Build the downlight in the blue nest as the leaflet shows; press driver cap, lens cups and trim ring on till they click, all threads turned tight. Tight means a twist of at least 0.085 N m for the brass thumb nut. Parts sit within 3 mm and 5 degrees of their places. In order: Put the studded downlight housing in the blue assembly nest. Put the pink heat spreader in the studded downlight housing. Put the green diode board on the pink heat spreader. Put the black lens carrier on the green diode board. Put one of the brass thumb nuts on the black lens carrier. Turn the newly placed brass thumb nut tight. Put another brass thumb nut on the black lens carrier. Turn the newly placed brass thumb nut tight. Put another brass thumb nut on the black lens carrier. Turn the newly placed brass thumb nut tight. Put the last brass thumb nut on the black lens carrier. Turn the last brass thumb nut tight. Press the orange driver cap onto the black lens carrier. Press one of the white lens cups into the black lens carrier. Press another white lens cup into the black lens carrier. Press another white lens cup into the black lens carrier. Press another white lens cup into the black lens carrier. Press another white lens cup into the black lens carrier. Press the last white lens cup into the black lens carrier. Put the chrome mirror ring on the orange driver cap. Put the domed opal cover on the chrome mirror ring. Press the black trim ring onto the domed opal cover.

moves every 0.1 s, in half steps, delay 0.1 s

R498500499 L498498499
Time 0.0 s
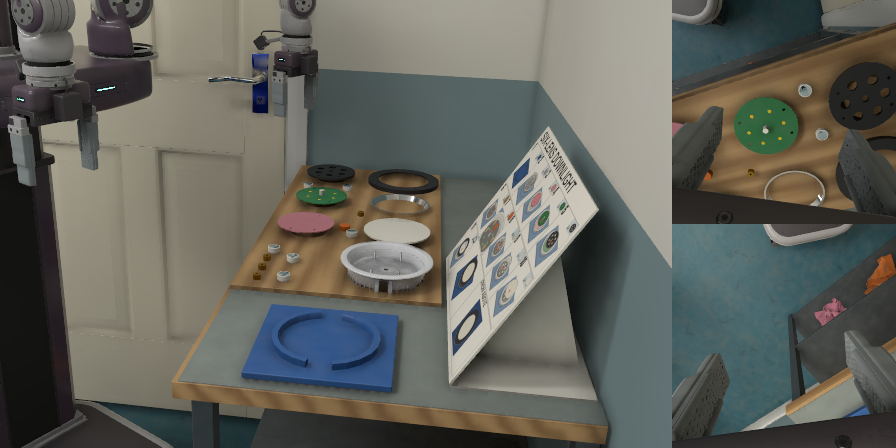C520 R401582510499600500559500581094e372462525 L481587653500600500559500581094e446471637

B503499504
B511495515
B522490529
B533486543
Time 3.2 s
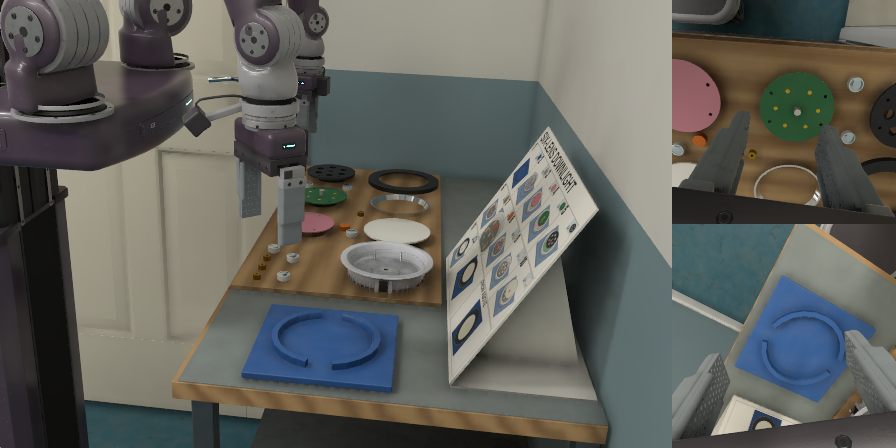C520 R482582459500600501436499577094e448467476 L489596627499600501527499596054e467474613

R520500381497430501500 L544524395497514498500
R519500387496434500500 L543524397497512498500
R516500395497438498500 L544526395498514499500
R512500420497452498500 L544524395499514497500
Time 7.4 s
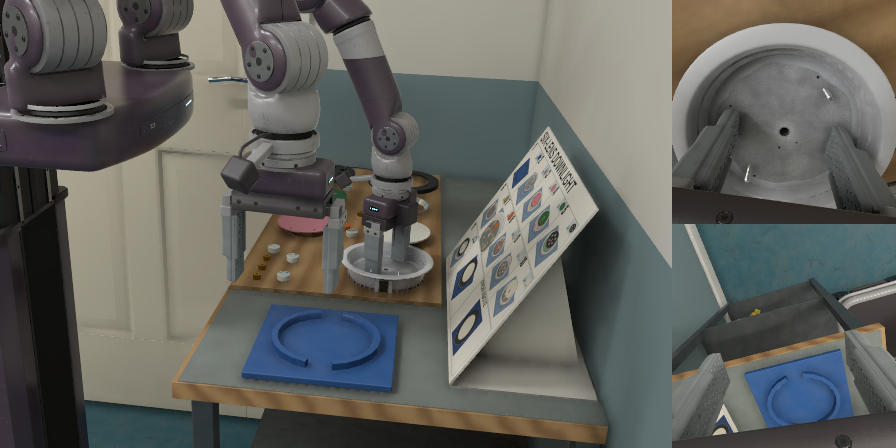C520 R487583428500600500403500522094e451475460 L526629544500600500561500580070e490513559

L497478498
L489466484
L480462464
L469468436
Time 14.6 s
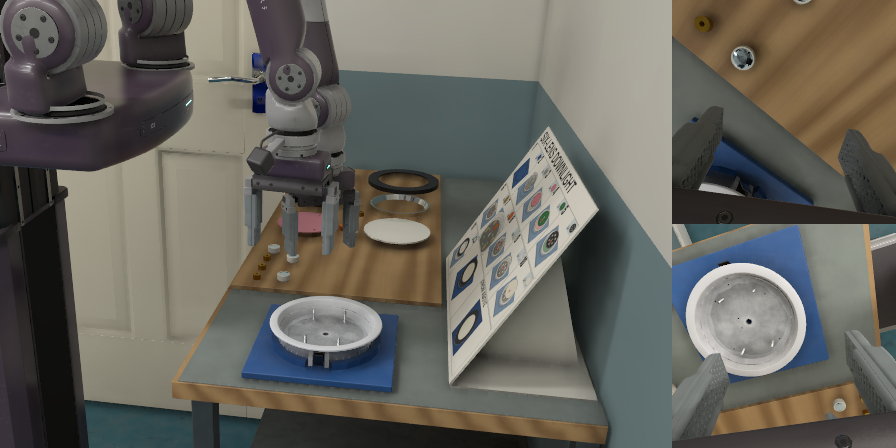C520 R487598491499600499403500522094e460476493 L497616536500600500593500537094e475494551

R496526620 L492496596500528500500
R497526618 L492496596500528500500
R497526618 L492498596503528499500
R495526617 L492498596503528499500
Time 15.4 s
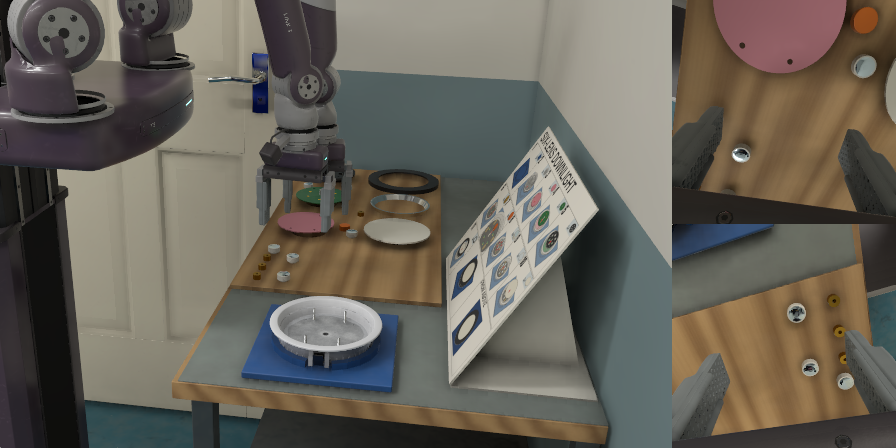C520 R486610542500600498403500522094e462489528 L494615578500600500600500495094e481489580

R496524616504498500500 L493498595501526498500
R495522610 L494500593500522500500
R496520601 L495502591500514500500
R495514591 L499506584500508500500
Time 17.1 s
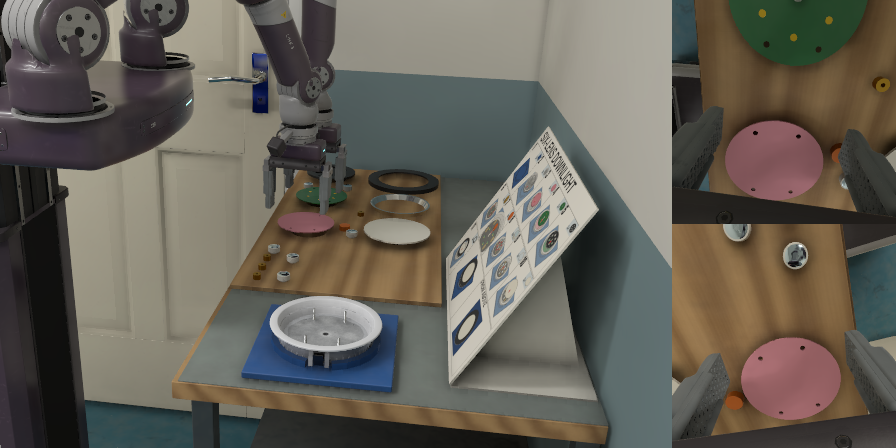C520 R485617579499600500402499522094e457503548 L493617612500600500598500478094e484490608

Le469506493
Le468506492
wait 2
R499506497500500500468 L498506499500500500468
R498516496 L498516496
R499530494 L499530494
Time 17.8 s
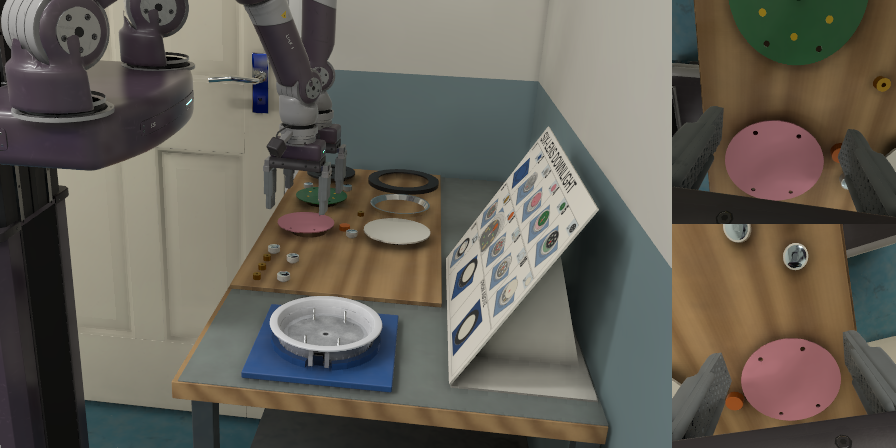C520 R485618579499600500402499522063e458505548 L493619612500600500598500478073e485492609

R499540494 L499538494
R499538497 L499538494
R498534499 L499534494
R499524502 L498524492
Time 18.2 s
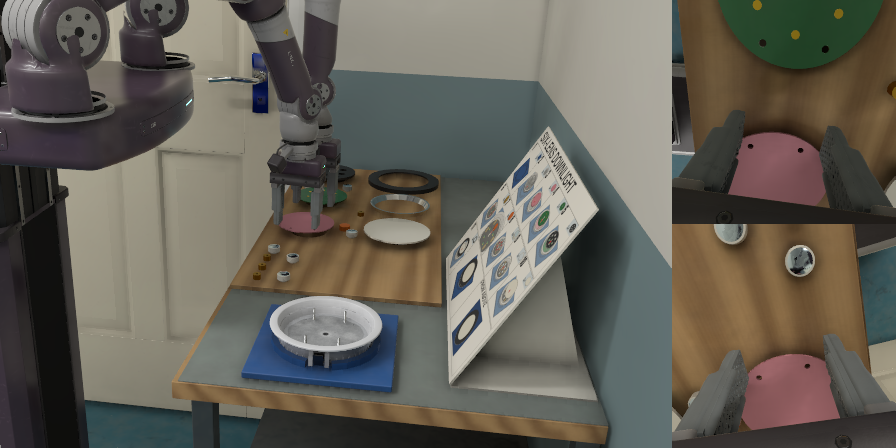C520 R485626578499600500402499522062e459512550 L493627611500600499598500478062e487500608

R500514504 L496512491
R500504507 L495504490
R500500507 L495500490
R501498510 L496500488
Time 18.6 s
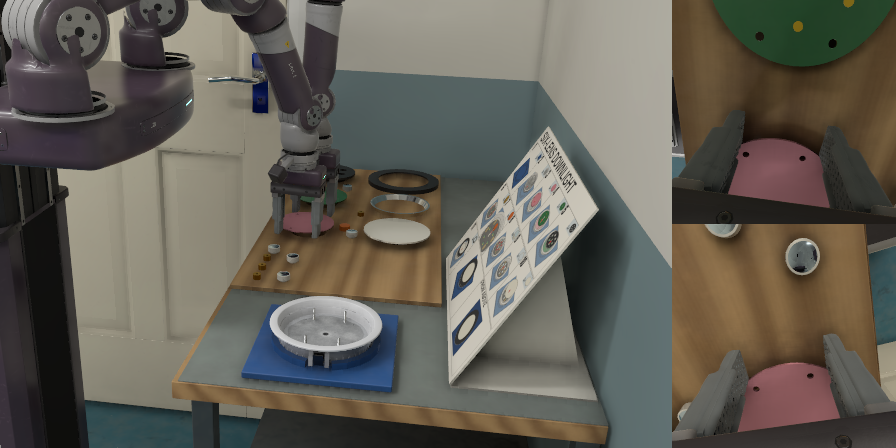C520 R486629579499600499402499522062e459514550 L493630609500600500598500478062e488502607

R500498512503500499500 L496500488
hold
hold
R501492510 L493492489
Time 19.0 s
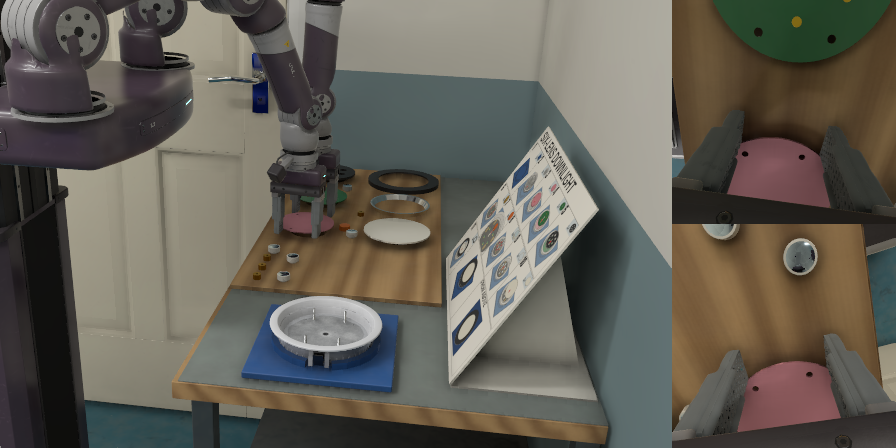C520 R486629579499600498403500524063e459515551 L493630609500600501597500478063e488502606

R501482506 L493484484
R505470489 L497476467
R507464466 L497470444
R509464440506496499500 L500468417
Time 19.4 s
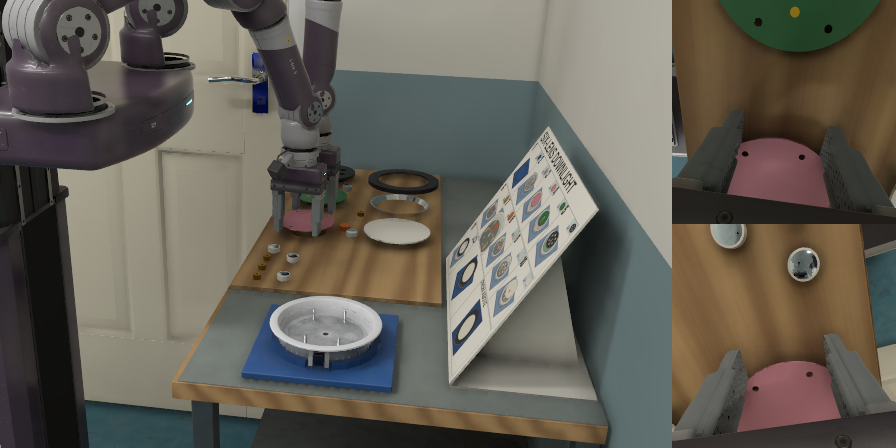C520 R486626575499600498403500524063e460509547 L493626605500600501598500478063e487498601

R513466419 L503470396
R517470409 L504478387
R518476407 L505484386
R519484408 L507490387
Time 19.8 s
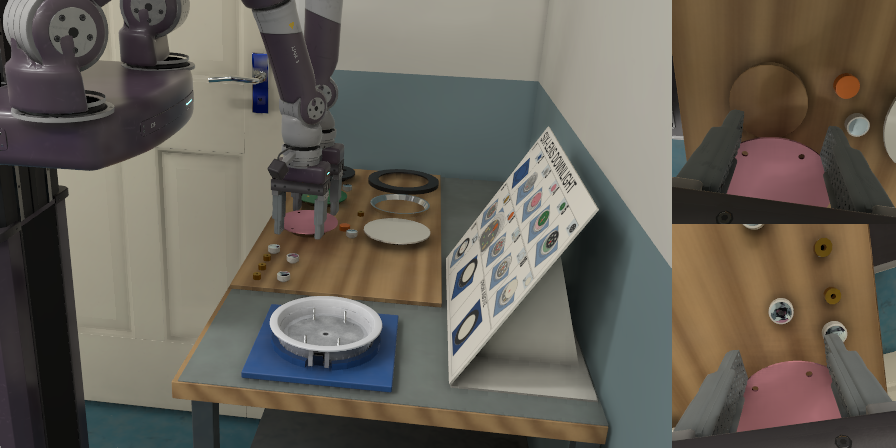C520 R488621554499600498403499523064e464500535 L495621584500600500598500478063e487493581

R522488405 L509492383
R521492402 L511492380
R523494399 L511492377500502500500
R523494399 L509494376
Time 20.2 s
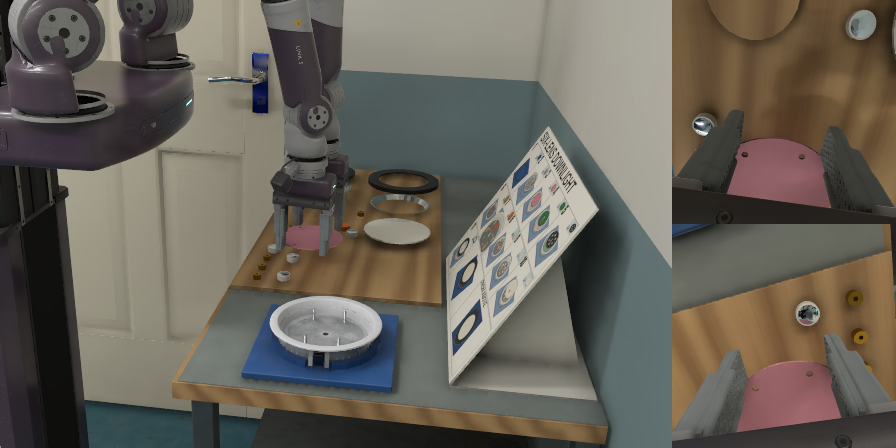C520 R490620531498600499402498522064e470497520 L497620561500600501598500479063e484494563

R521494398 L506496377
R521494398 L506498377
R521496398502500497500 L505498376493500500500
R521496398 L505496376
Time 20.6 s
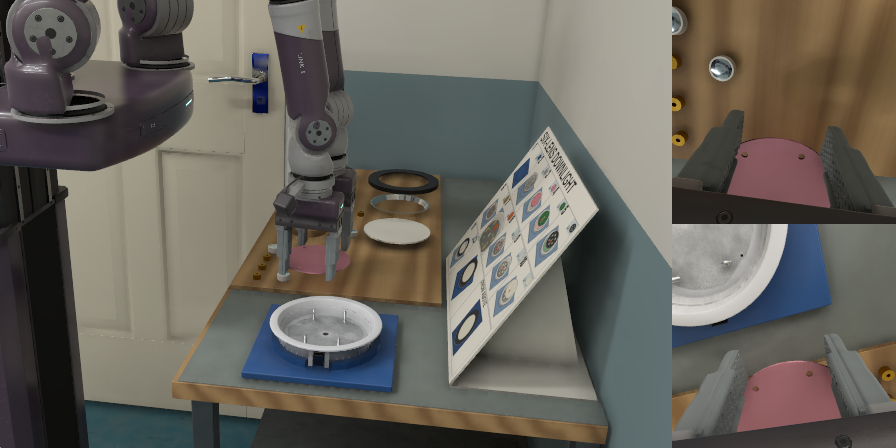C520 R493620507498600499402498521064e473496503 L500620537500600503598500480063e478498547

R520496399500500496500 L505494376493502500500
R521496398 L505496376
R522496401 L505496378
R518498415 L503500393
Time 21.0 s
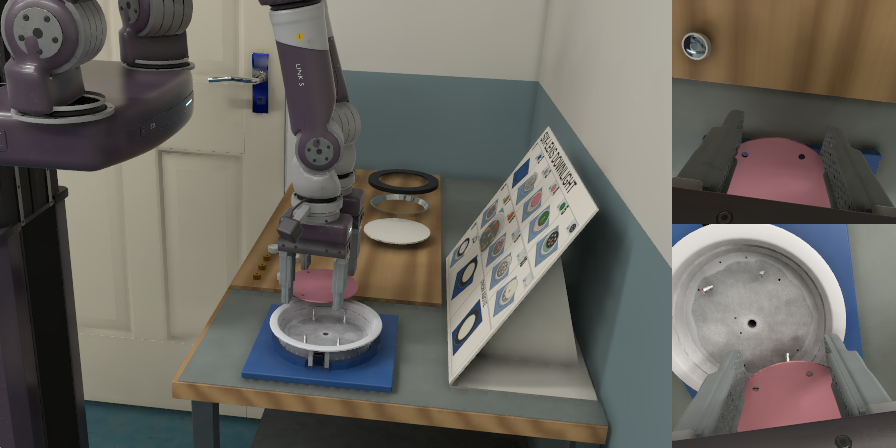C520 R495620484498600499402498520064e474497485 L502620514501600503598500481063e474505536

R515502434 L499504410
R513504464 L497504441
R512504489 L496502465
R511500502 L494500480
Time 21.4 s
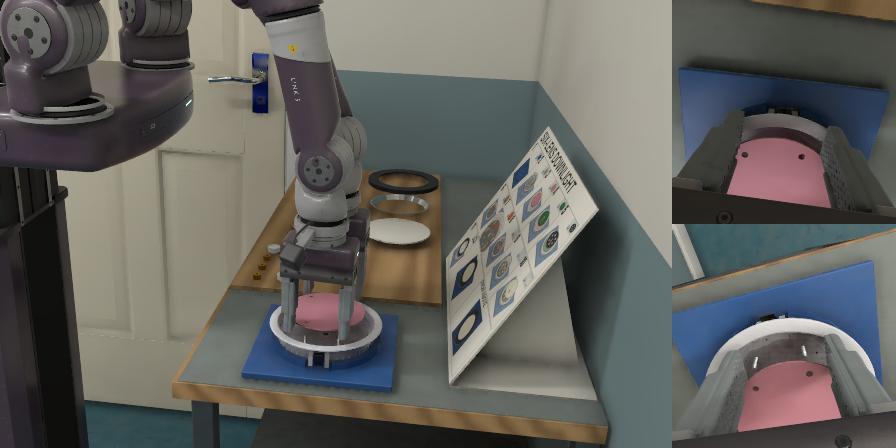C520 R496621470498600499402498519064e474499478 L503622500501600503598500481063e472511531

hold
hold
R506498509503506495500 L496498488494508501500
R503502507503510495500 L502500489494512501500
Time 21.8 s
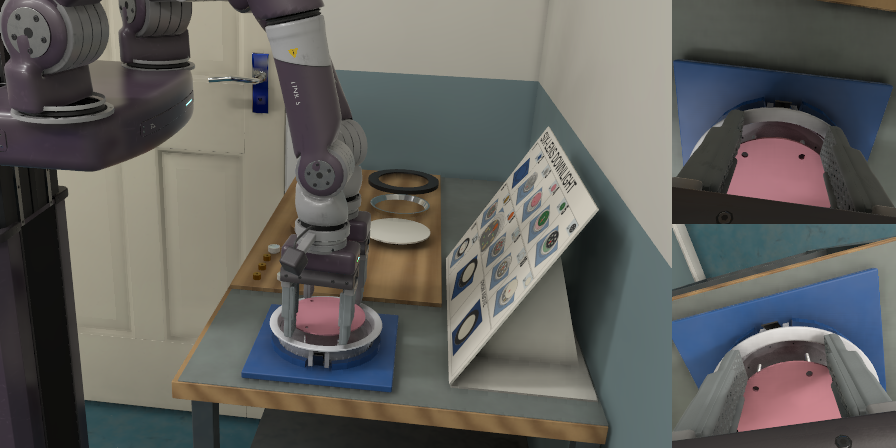C520 R496622469498600498402498519064e474499477 L503622499501600502598499481063e472512531

R501502506502512497500 L503502492493512503500
R500502504504512498500 L503502495494512501500
hold
hold
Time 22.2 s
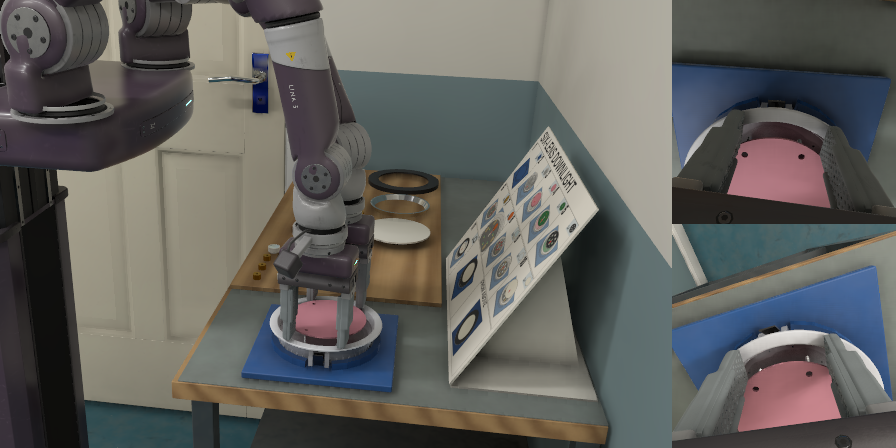C520 R496623469499600500403499526063e474500476 L505624499501600501597499475062e473513532

L498496496
hold
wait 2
R501498506 L495496497
L494496499
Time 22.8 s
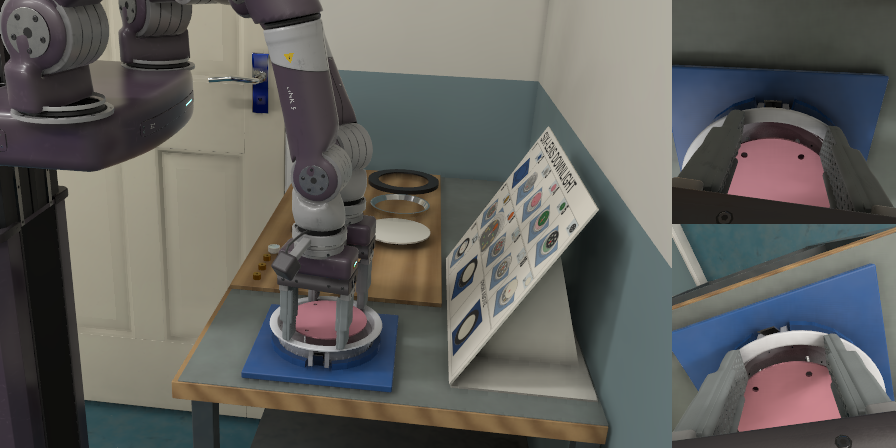C520 R496623469499600500404499526063e474500476 L505624498501600501597499474062e473513532

hold
hold
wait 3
R501496503 L496498500
R502498501 L496498502
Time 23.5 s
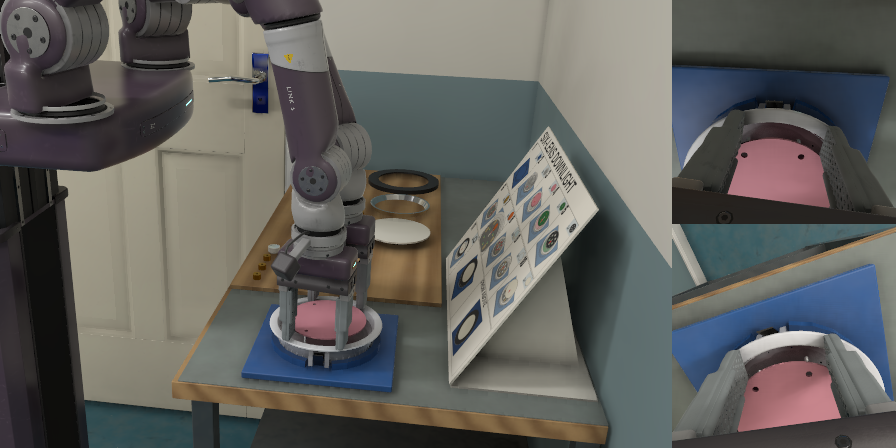C520 R496623469499600500403499526063e473500476 L505624499501600500597499474062e473513532

R502498501
R500496500 L498496503
R498494499 L500494504
R497490498498500499508 L500490504499500502508
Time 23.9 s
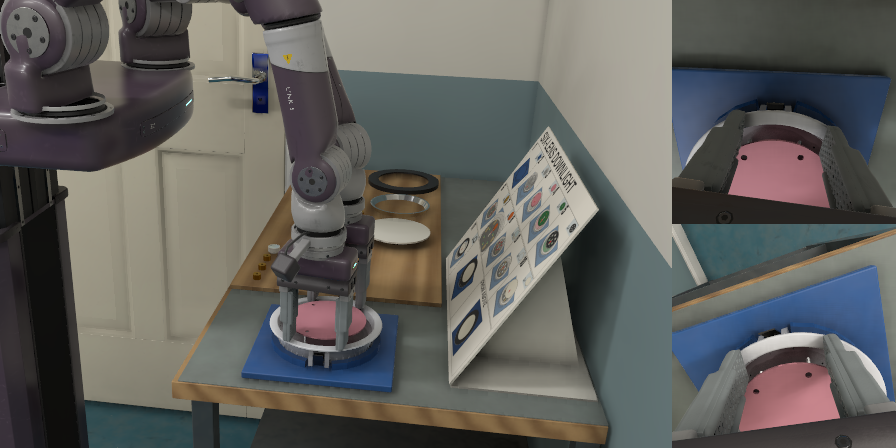C520 R496623468499600500404499526062e473500476 L505624499501600500596499474062e473512532

R498478496 L500476507
R498462496500500500500 L501460510500500500500
R497450498 L499450509
R494448499 L497450508
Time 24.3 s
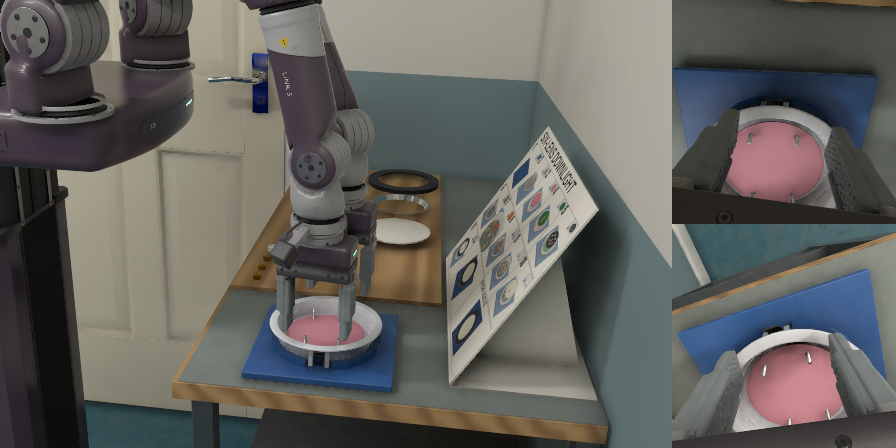C520 R496616467500600500404500526070e471494476 L505616500500600500597500474070e473506534

R498466499 L499468506
hold
hold
hold
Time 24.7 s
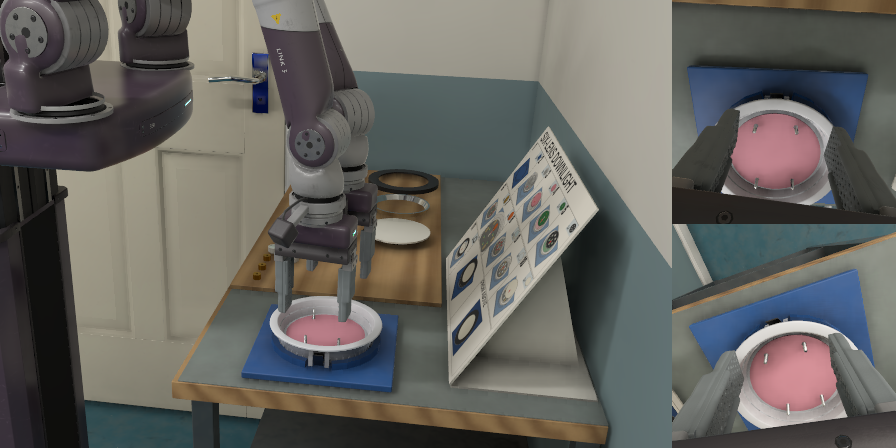C520 R496612467500600500404500526070e469490476 L505612501500600500597500474070e472503535

hold
L496496502
R495496504
R497496505
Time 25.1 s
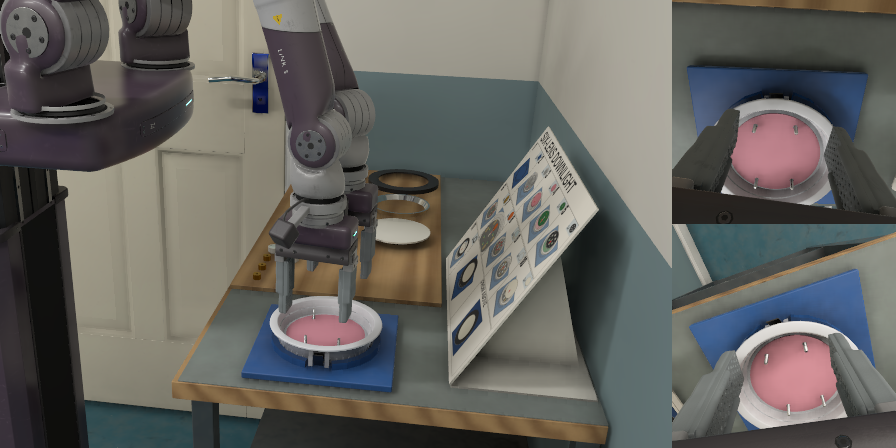C520 R495612467500600500404500526070e469490476 L505612501500600500597500474070e472503534

hold
hold
hold
R495496485 L497500520500494500460
R489492465 L495500542500486500460
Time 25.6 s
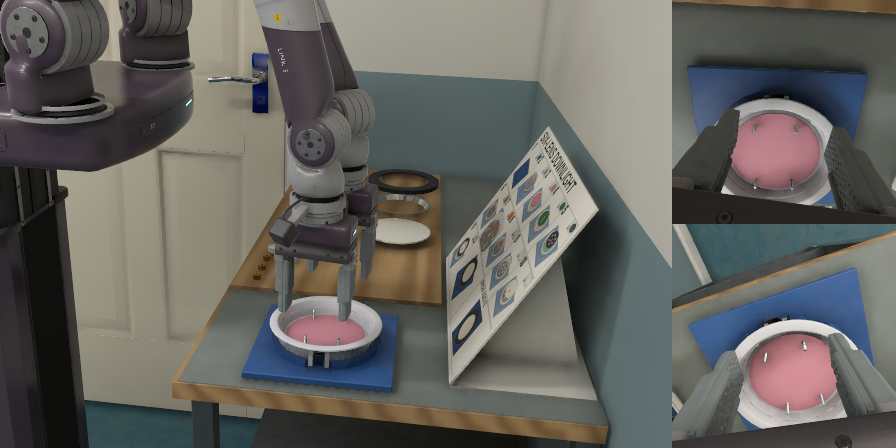C520 R495612467499600500404499526070e469490475 L505612501500600500597500474070e472502535

R484484438 L493502571500474500460
R479480416 L493502595500466500490
R475476400 L493504613500460500500
R476476395 L491504620500458500500
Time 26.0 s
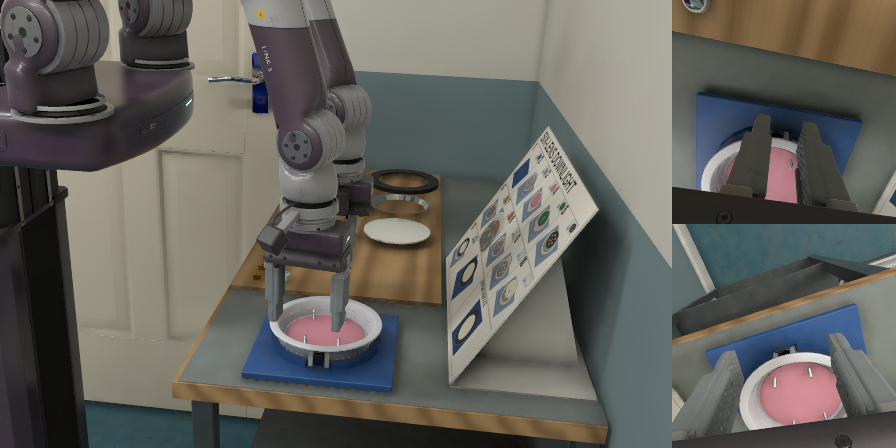C520 R492609452500600501404500526070e463488465 L504613518500600499600500495024e475496544

R475476397 L490504621500458500500
R477478405 L490504621503458499500
R482484427 L489504623503456499500
R487488452 L490506621502456501500
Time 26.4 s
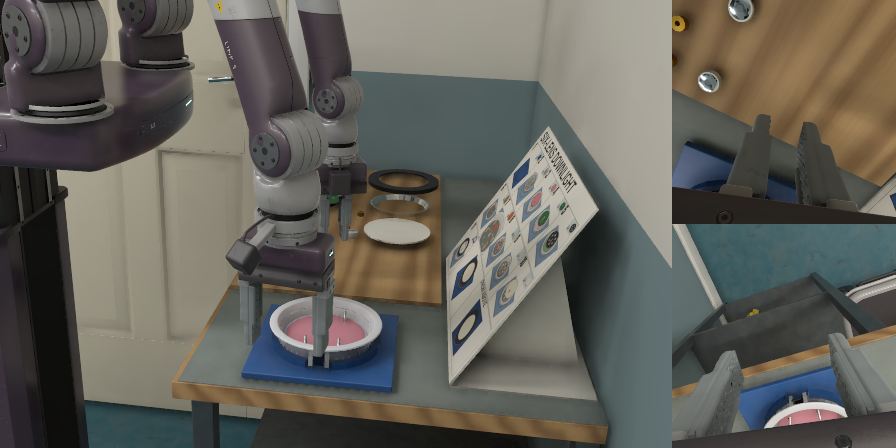C520 R487604430500600501404500526070e458488454 L502614544501600499596500527024e480491558

R492492479 L492506622502458501500
R497496493498500499500 L491506624502458501500
L490504621502456501500
L490504621502456501500
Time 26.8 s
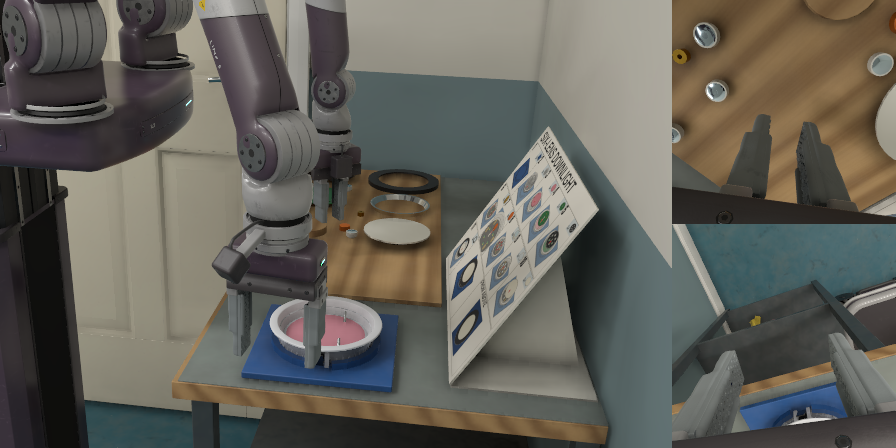C520 R486603426500600501404500526070e457489452 L501616570500600499582500557024e484490576

L491504620501458498500
L490506621501458498500
L489506623502458501500
L491506624502456501500
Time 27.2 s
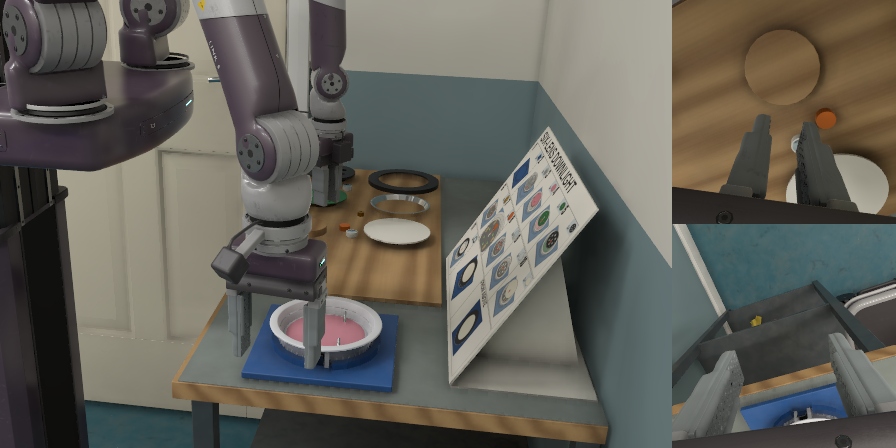C520 R486603426500600500404500526070e457489452 L499617595501600499560500580024e485490597

L491506624502456501500
L492504622501456498500
L491504617501458498500
L492504608502462501500
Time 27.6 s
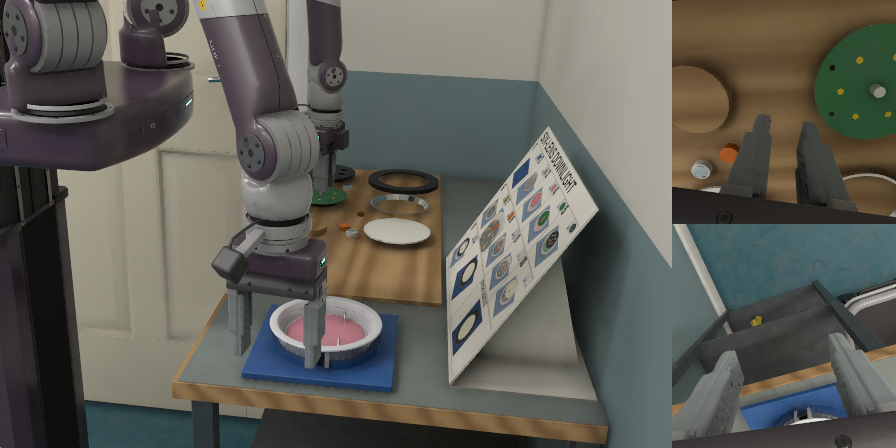C520 R486603426500600500404500526070e457489452 L497618621501600499531501595024e481493617

L493502583502472501500
L497502554503482499500
L499500528503490499500
L499498509
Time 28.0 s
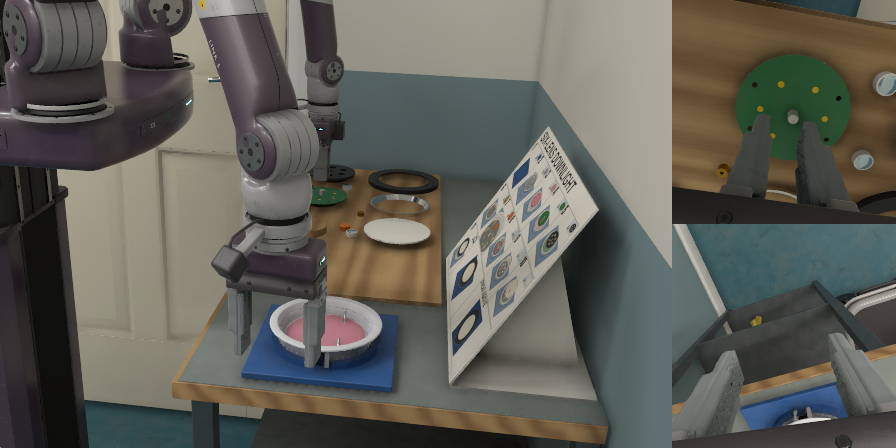C520 R486603426500600500404500526070e457489452 L496619636501600499513501599024e478494625

R497498501
hold
L499502502
L499512502
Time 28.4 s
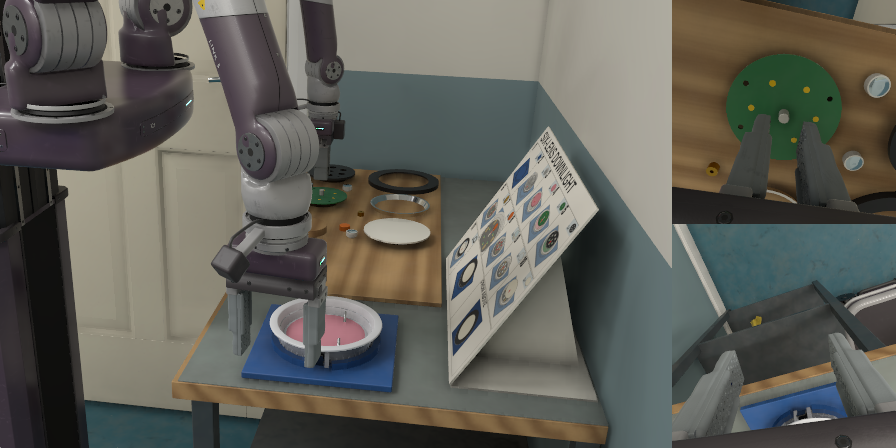C520 R486603426500600500404500526070e457488453 L496619637500600500512500599024e478495625

L498522499
L498532499
L497536501
L497528501
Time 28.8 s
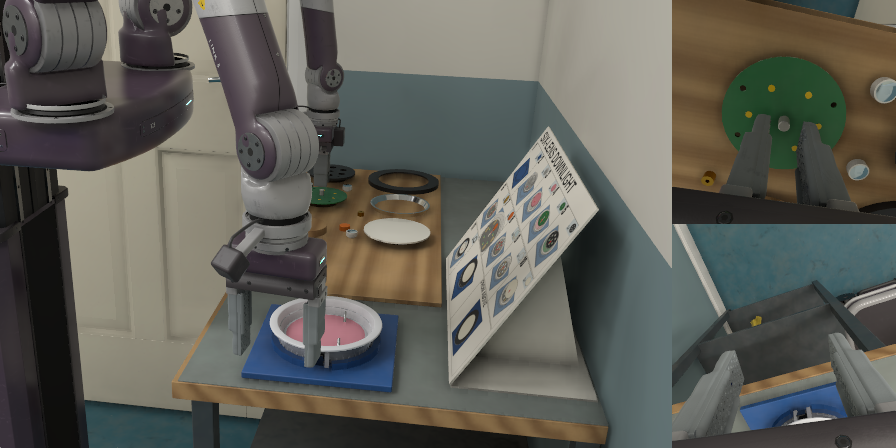C520 R486603426500600500404500526070e457488452 L496625637500600500512500599024e480501627

L500516500
L498508499
hold
hold
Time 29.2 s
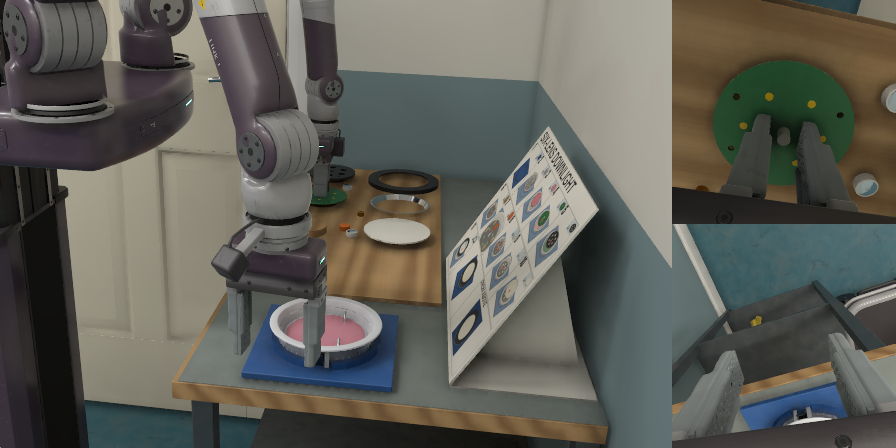C520 R486603426500600500404500526070e457488452 L496629637500600500512500599024e481503627

L497498501500500500476
hold
hold
hold
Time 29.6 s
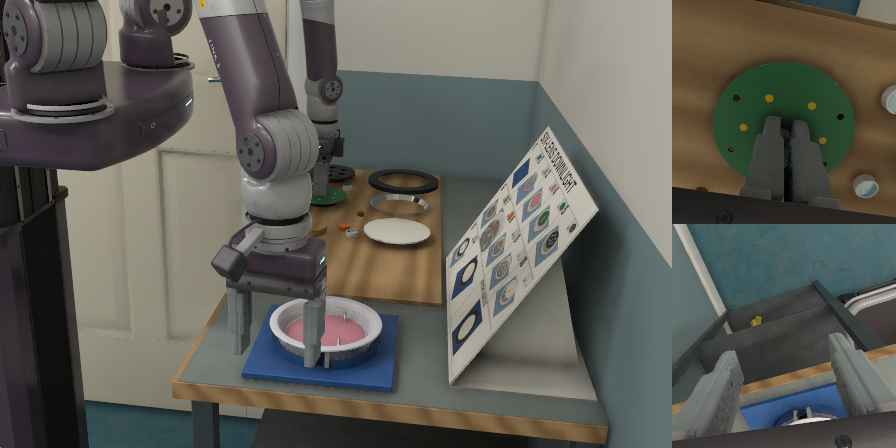C520 R486603426500600500404500526070e457488452 L496629637500600500512500599008e481503627

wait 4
L499490494
L500482486
Re499500502 L499478460e514476473
L500476432
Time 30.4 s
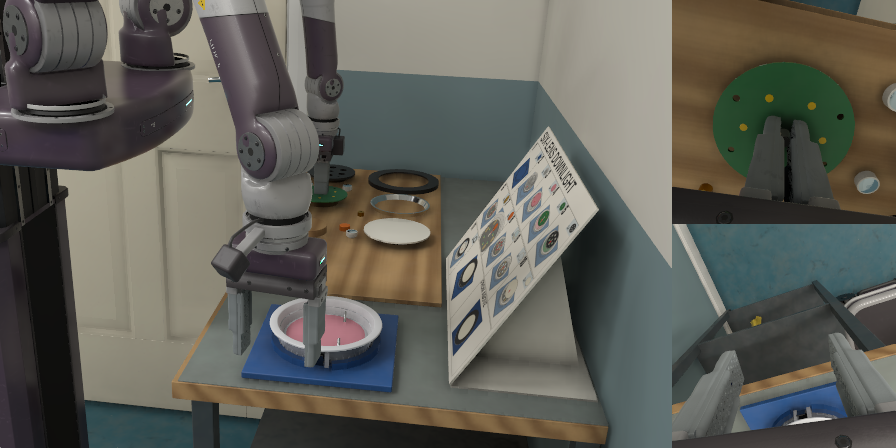C520 R486603426500600500404500526070e456488453 L496626634500600500512500599008e482500624

L502478407
R498500499 L502482388
L502484379
L502486379e509488395
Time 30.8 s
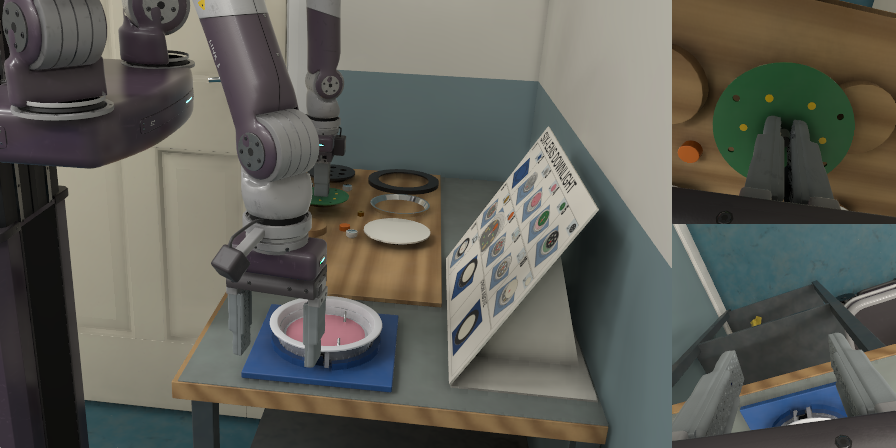C520 R486603426500600500404500526070e456489453 L497622613501600500512500599008e487495607

L503490382
L505492378
L509492380
L508494378
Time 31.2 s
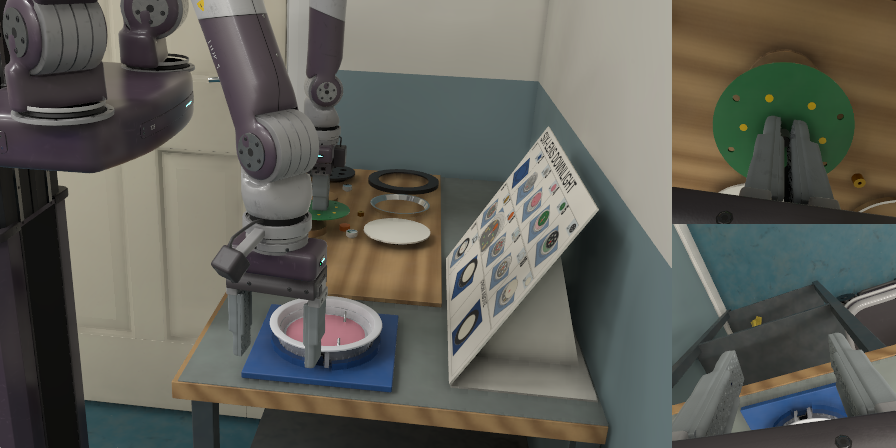C520 R486603426500600500404500526070e456489453 L497621587501600501512499599008e489493583

L510496379
L510496379
L511494377
L510494374
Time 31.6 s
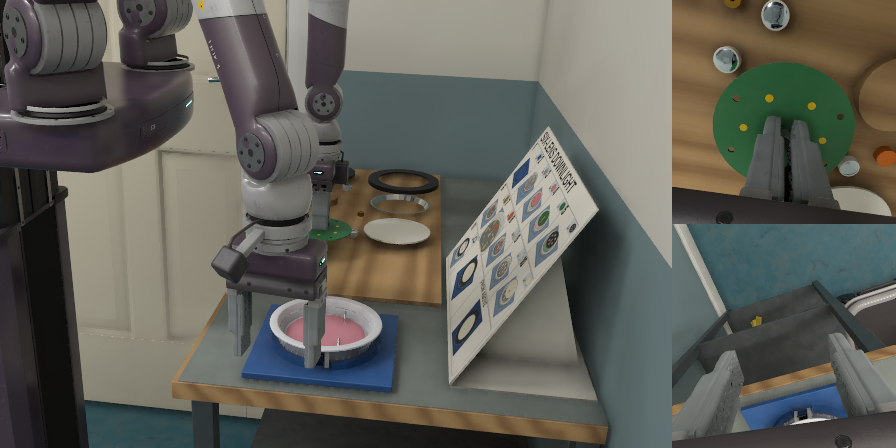C520 R486603426500600500404500526070e456489453 L497621561500600500512500599008e488494561

L510494374
L506496377
L501500378
L502498379497498501500
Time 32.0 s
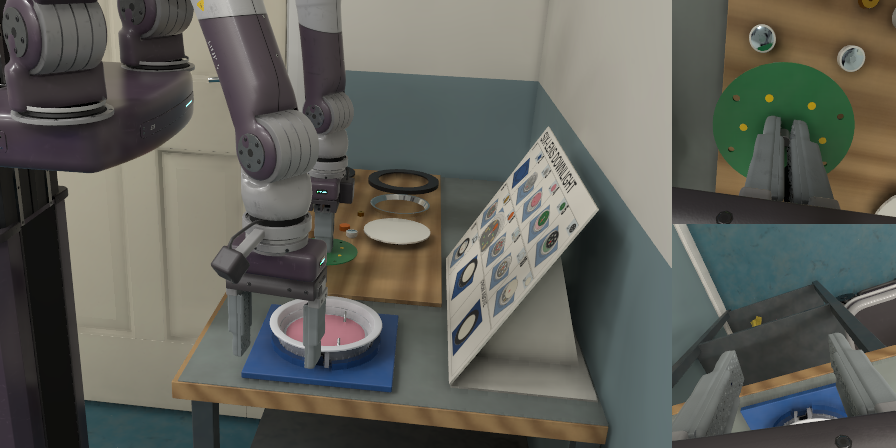C520 R486603426500600500404500526070e456489453 L499621534500600501512499599008e480497544

L503498377
L503498377
L503498377
L502498379
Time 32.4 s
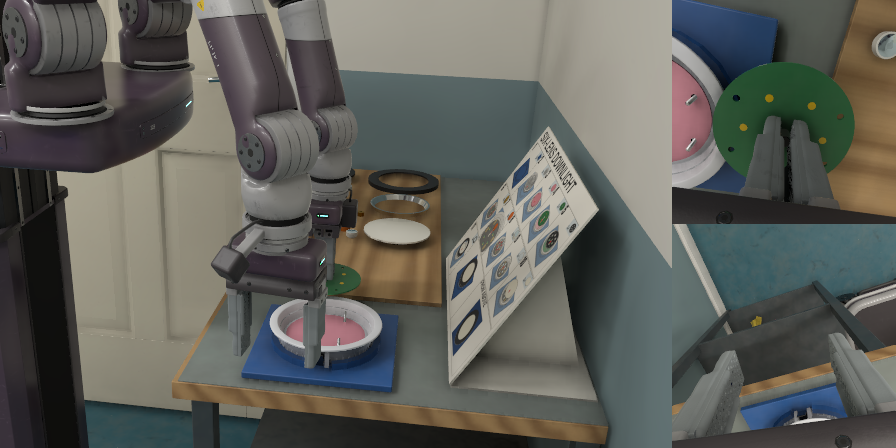C520 R486603426500600500404500526070e456489453 L500621508500600501511499599008e473505532

L502500395
L501502411
L501504442
L500506469
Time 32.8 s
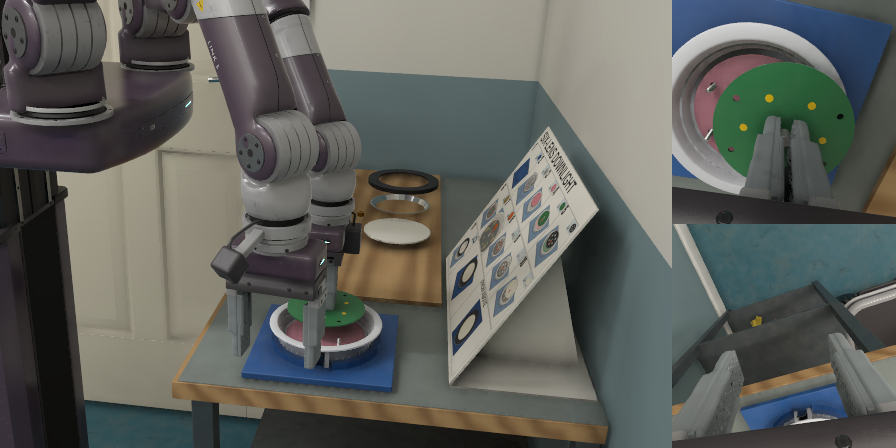C520 R486603426500600500404500526070e456489453 L500621486500600501511499599008e469516525

L500502488
hold
hold
hold
